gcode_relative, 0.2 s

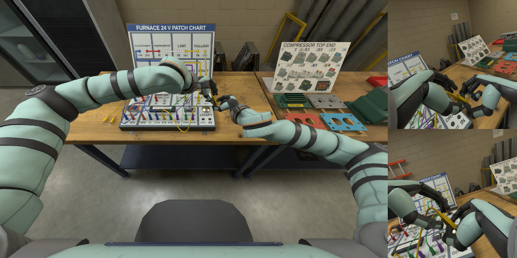R 497 -80 236, 44 77 -47, 87 -50 0, 3, tips 15 27 91, 15 47 92, 5 37 53. L 498 -72 266, -5 -51 -86, -94 31 -13, 27, tips 13 -21 104, 20 -60 105, 5 -61 105. Base. Head 0 49. Camera 114 0 585, 59 0 -81, 0 -100 0

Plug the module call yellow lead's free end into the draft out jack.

T1 G91 G1 X0.0 Y0.0 Z0.0 A0.0 B0.0 C0.0 S0.0
T2 G91 G1 X-1.1 Y-2.8 Z-5.2 A-0.4 B-0.1 C0.1 S28.8
T2 M100 (thumb) 0.0 9.2 2.0
T2 M100 (index) 0.0 -3.3 1.3
T2 M100 (middle) 0.0 -3.1 1.3
